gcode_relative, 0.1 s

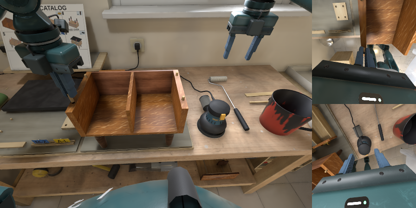R 599 -194 313, 0 0 -100, 1 -100 0, 60. L 365 274 297, -2 1 -100, -8 -100 -1, 7. Base. Head 8 45. Camera 110 11 540, 70 10 -71, 14 -99 0

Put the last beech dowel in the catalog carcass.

T2 G91 G1 X-0.3 Y-0.3 Z-2.5 A0.0 B0.0 C0.0 S0.0
